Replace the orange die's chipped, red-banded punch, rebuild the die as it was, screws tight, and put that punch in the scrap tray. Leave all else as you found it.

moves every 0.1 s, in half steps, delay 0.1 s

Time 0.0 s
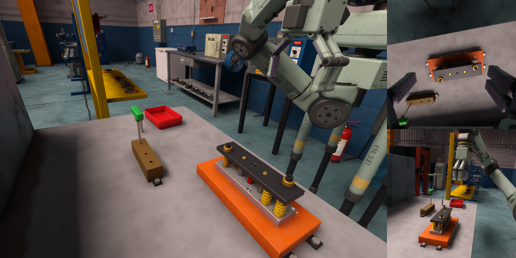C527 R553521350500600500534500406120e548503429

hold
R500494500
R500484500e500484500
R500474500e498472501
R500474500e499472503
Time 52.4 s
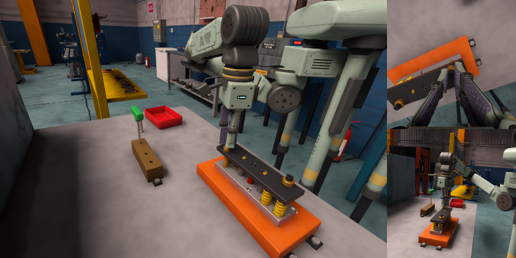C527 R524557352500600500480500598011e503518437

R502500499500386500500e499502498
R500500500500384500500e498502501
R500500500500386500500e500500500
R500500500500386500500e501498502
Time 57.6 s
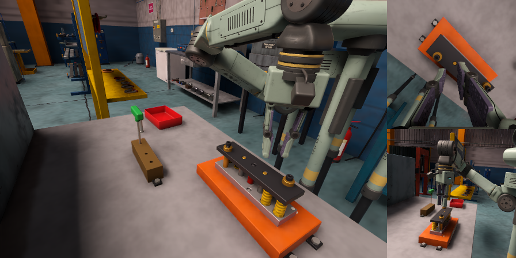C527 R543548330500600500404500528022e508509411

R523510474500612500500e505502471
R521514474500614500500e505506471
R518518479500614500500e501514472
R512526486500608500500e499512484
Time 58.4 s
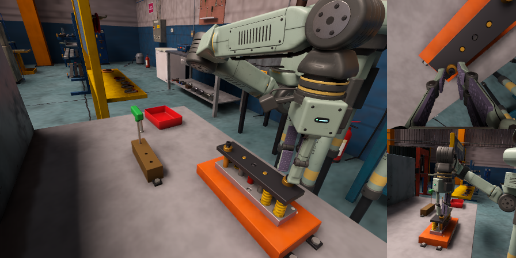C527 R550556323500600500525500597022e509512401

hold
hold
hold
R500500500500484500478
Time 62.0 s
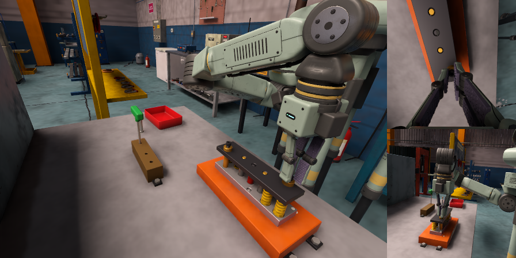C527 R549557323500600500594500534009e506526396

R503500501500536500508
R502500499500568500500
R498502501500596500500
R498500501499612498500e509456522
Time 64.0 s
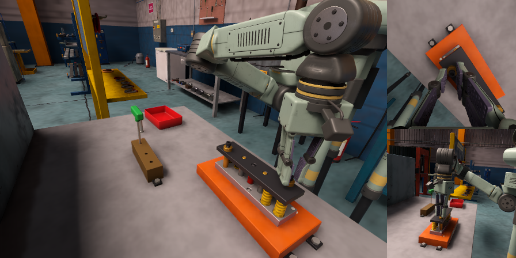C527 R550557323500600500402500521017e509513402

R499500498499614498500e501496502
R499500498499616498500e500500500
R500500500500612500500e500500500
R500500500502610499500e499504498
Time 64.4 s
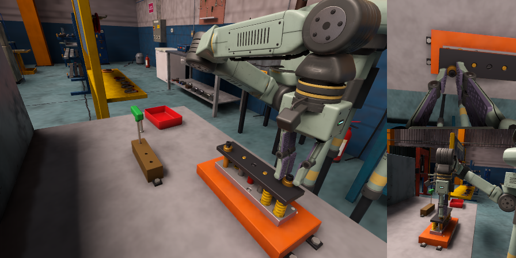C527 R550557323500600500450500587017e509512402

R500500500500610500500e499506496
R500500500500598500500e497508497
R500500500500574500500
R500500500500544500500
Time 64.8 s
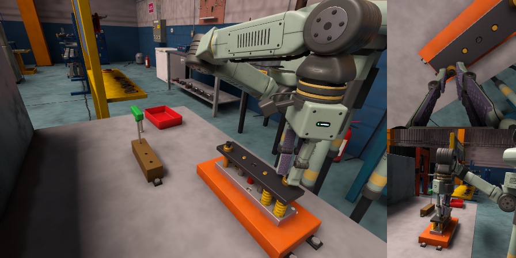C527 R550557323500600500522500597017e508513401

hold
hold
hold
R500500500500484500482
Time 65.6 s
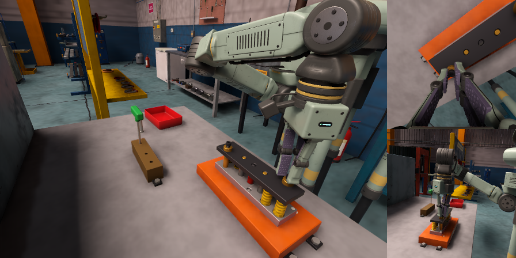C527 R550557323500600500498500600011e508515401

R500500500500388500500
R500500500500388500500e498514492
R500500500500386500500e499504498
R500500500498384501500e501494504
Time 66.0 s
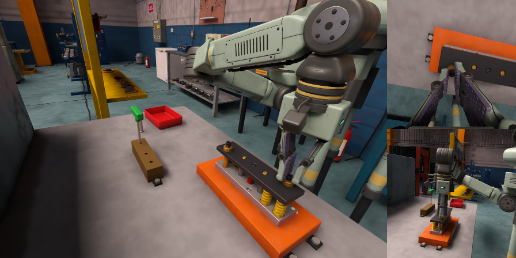C527 R550557323500600500433500574010e506521398

R500500500498384501500e498504501
R500500500500388500500e501498502
R499500498500388500500e500500500
R499500498500386500500e501496502
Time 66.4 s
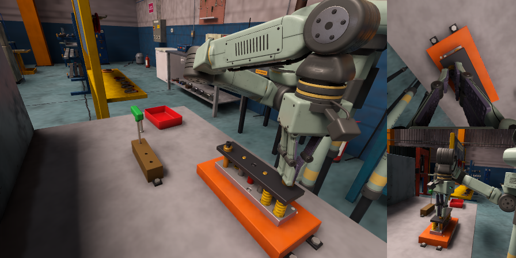C527 R550557323500600500401500488010e506521398

R499500498500388500500e499502498
R499500498500388500500e501498502
R499500498500386500500e500502500
R499500498498388501500e501498502
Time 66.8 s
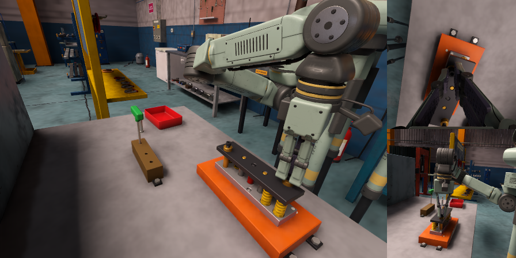C527 R550557323500600500442500419010e506521398

R501500497498388501500e498502501
R501500497500386500500e500498500
R501500497500386500500e499502498
R501500497500386500500e500500500
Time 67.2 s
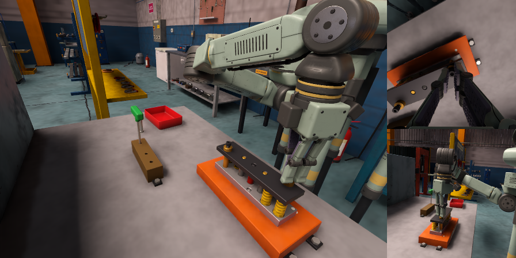C527 R550557323500600500510500400010e506521398

R501500497500386500500e499508496
R501500497500388500500e500500500
R502500499498386501500e499504498
R502500499498388501500e501496502
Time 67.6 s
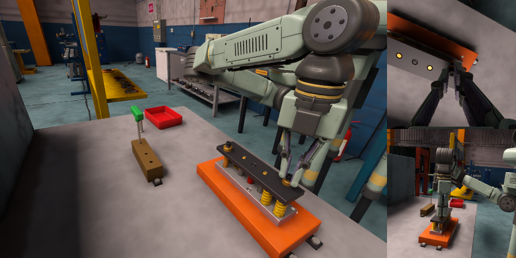C527 R549557323500600500586500449010e506521398

R502500499500388500500e499504498
R502500499500402500500
R502500499500422500500
R502500499500458500500
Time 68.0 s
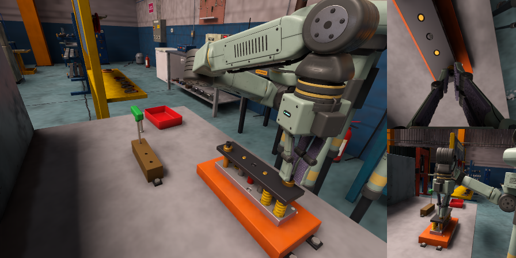C527 R549557323500600500597500522009e506523397

R502500499500486500500
hold
hold
R502500499500514500510
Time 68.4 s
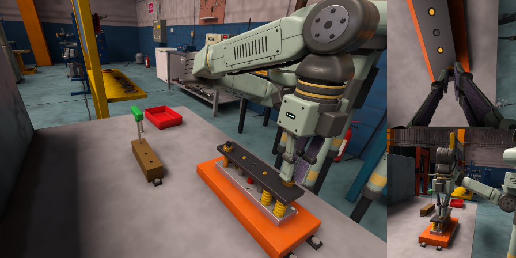C527 R549557323500600500594500534009e506525396

R502500499500536500509
R502500499500568500500
R500502500500598500500
R499502503499612498500
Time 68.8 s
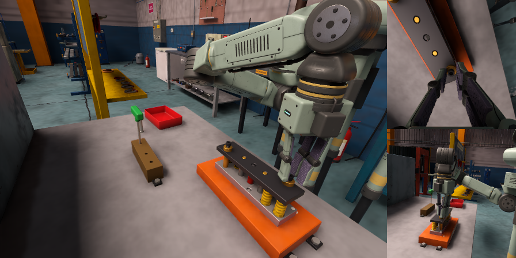C527 R550557322500600500600500499018e506522397

R499500503499614498500
R500500500500614500500
R500498500500614500500e507478508
R500500500499614498500e504490505
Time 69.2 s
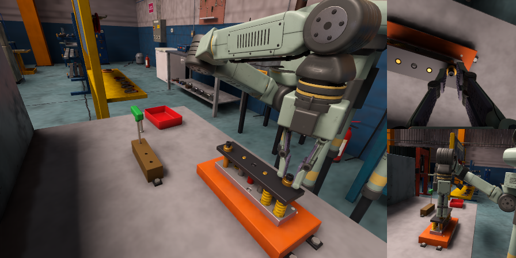C527 R550557323499600500566500425018e508514401

R500502500499614498500e498502501
R500500500499614498500e501496502
R502500499499612498500e500498500
R500500500502614499500e499504498
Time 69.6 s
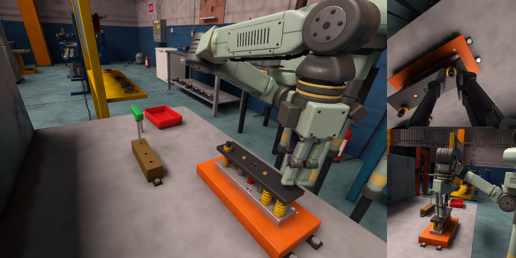C527 R550557323500600499489499401018e509512402

R500500500502614499500e501500497
R500500500500614500500e500500500
R500500500500612500500e501496502
R500500500499612498500e497506499
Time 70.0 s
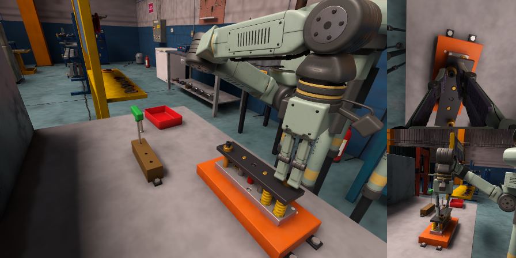C527 R550557323500600500419500441018e509512402

R500500500500614500500e503496501
R502500499500614500500e501500497
R502500499500614500500e500498500
R500500500499612498500e499502498
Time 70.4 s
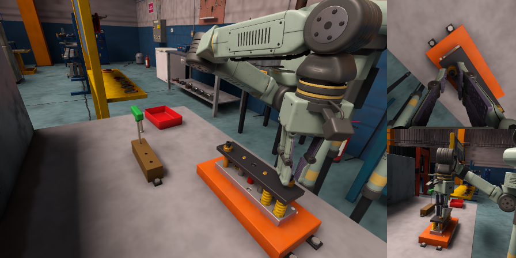C527 R550557323500600500401500511018e509512402

R498500501500610500500e497506499
R500500500500614500500e500502500
R499500498499612498500e501500497
R500500500499616498500e503496501
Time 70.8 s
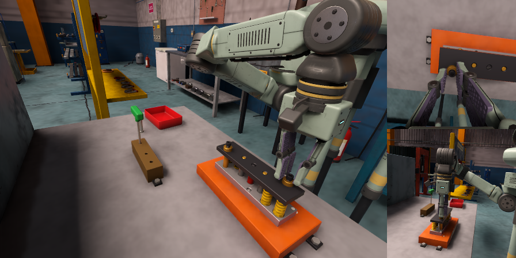C527 R550557323500600500449500586018e509513402

R500500500502610499500e499506496
R500500500502592499500e499502498
R500500500500570500500
R498500501500538500500
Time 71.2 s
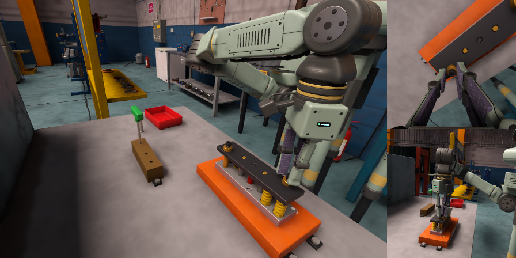C527 R550557323500600500521500598018e509513401

R500500500500512500500
hold
hold
R500500500500484500482
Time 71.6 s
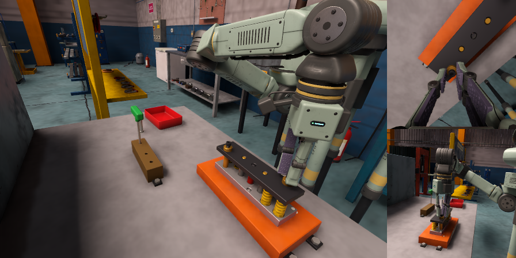C527 R550557323500600500531500595018e509511402

R500500500500464500500
R500500500500432500500e488532489
R500500500500402500500
R500500500500390500500
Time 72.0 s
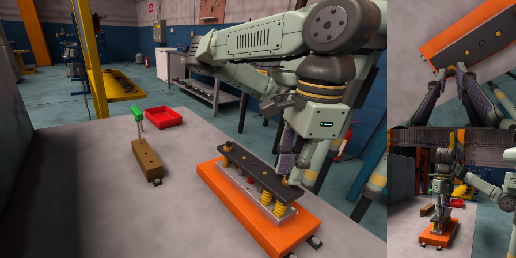C527 R550557323500600500494500600017e508514401

R500500500500390500500
R502500499498388501500e498512494
R500500500498388501500e500502500
R500500500498388501500e501496502
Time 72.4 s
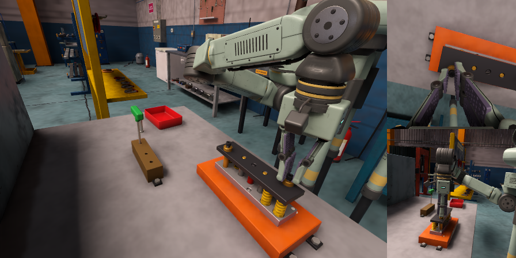C527 R550557323500600500423500563011e506521398

R500500500500388500500
R500500500498388501500e500500500
R500500500498384501500
R500500500498388501500e501494504
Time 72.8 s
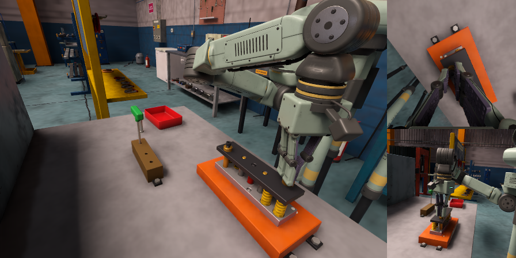C527 R550557323500600500401500485010e506521398

R500500500500388500500
R500500500500388500500e503492501
R499500498500388500500e500498500
R499500498498386501500e501492504
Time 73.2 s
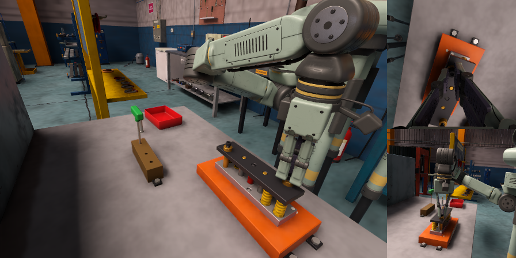C527 R550557323500600500444500417010e506522398

R499500498498386501500e499504498
R501500497500386500500e503494501
R501500497500388500500
R501500497498386501500e501496502
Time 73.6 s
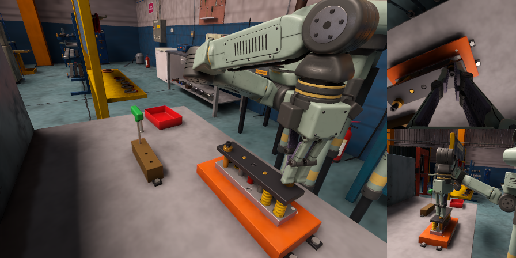C527 R550557323500600500525500403010e506521398

R501500497498388501500e501496502
R501500497498388501500e501492504
R501500497500388500500e499502498
R502500499500386500500e500500500
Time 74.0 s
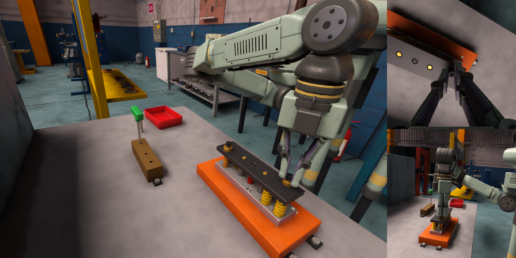C527 R549557323500600500588500452010e506521398

R502500499498388501500e499504498
R502500499498406501500
R502500499500424500500
R502500499500460500500
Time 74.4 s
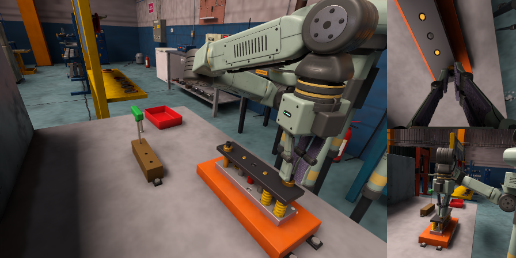C527 R549557323500600500597500525010e506523398

R502500499500486500500
hold
hold
R502500499500516500510
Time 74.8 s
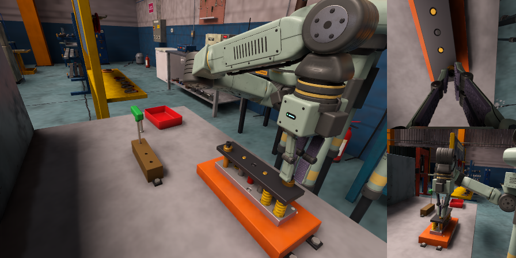C527 R549557323500600500593500536010e506524397

R502500499500538500508
R500500500500570500500
R501500502500596500500
R501500502500610500500e511454522
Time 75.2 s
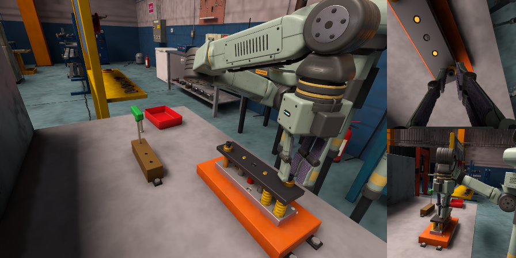C527 R550557323500600500600500500018e506522398

R500500500500614500500
R500498500499612498500
R500500500499610498500e504486507
R500500500499612498500e501496502
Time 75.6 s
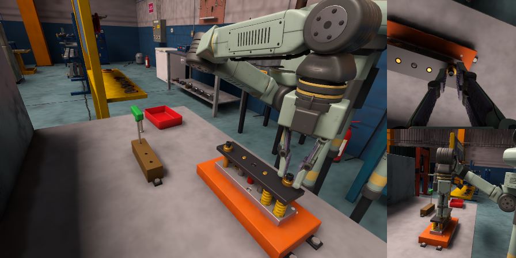C527 R550557323500600500568500426018e509512402

R500500500500614500500e499502498
R500500500500614500500e499504498
R500500500499614498500e499502498
R500500500499614498500e497506497
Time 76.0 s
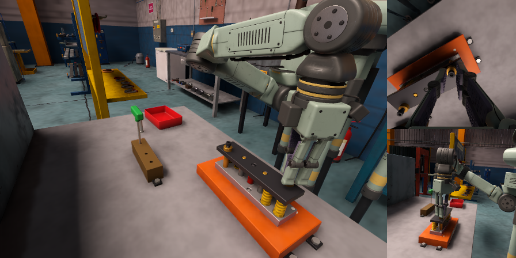C527 R550557323500600500491500400018e509512402

R500500500502614499500e502496499
R502502499502612499500e501500497
R500500500500614500500e500500500
R500500500500614500500e498504501
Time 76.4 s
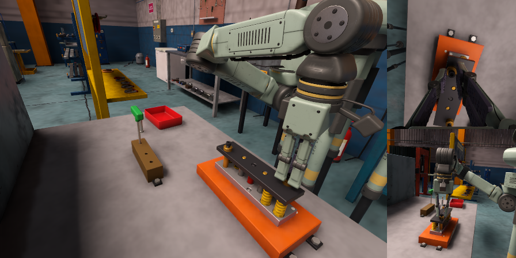C527 R550557323500600500420500440018e509512402

R500500500500614500500e501496504
R502500499500614500500e501498502
R500500500500614500500e497504499
R499500498499614498500e498502501
